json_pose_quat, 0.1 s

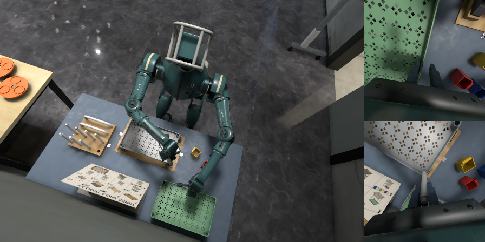R 504 70 854, 0 1 -100, -71 71 1, 16. L 624 256 754, 0 -1 -100, -100 1 0, 26. Base. Camera 763 111 1949, -42 -3 -91, -30 95 10
{"right": {"position": [0.504, 0.070, 0.854], "rotation": [0.000, 0.382, -0.924, -0.004], "gripper": 0.016}, "left": {"position": [0.624, 0.256, 0.754], "rotation": [0.004, 0.704, -0.710, 0.001], "gripper": 0.026}, "base": [0.000, 0.000, 0.000]}

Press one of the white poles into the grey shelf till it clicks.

{"right": {"position": [0.504, 0.070, 0.849], "gripper": 0.000}, "left": {"position": [0.624, 0.255, 0.753]}}
